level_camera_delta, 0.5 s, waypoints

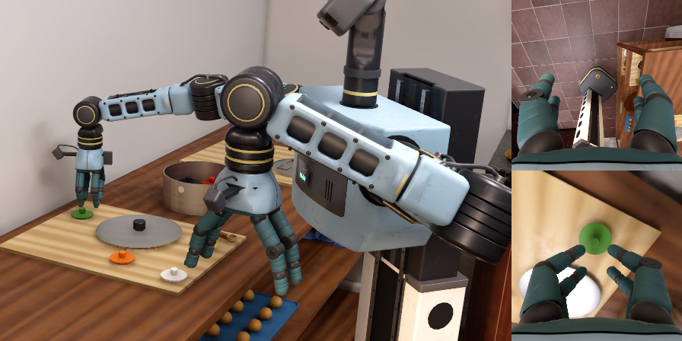R -366 698 1871, 1 100 0, -1 0 100, 29, tips 19 -23 130, 19 23 131, -19 23 131, -19 -23 131. L 11 429 936, 1 100 0, -87 0 49, 112, tips 19 66 131, 19 -66 131, -19 -66 131, -19 66 131. Base. Camera 1536, 2 30 95, 100 -6 0

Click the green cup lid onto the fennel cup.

R498525498500500501501t500500500i500500500m500500500r500500500 L500500500500500500500
